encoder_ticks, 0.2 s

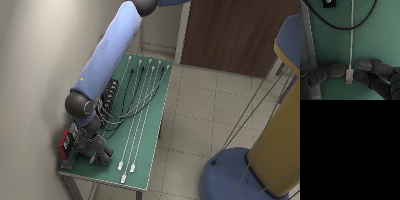R joints 65 30 -92 69 -68 -19 -12, 849 -235 804, 4 -4 -100, -75 66 -6, 18, tips 0 -21 159, 15 19 160, -15 19 160. Torso joints 929. Base. Camera 896 324 1889, -28 -54 -79, -91 41 4
2790,2385,1006,2830,1274,1837,1911,18,0,-21,159,15,19,160,-15,19,160,929,0,0,2048

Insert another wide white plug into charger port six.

2789,2385,1005,2828,1276,1836,1910,18,0,-21,159,15,20,161,-15,20,161,929,0,0,2048
